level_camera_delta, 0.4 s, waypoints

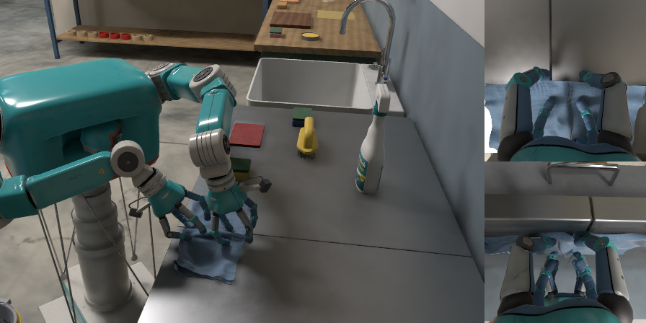R -90 630 794, 64 77 -7, 62 -45 64, 46, tips 0 -27 122, 27 0 122, 0 32 123, -31 0 123. L 4 634 784, 29 96 -4, 59 -21 -78, 57, tips 0 36 123, 37 0 123, 0 -34 122, -34 0 122. Camera 653, 1 50 87, 100 -2 0

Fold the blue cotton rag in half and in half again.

R497507500500500500488t500506501i494500501m500493500r507500500 L496505500500500500489t500492500i493500500m500504501r506500501
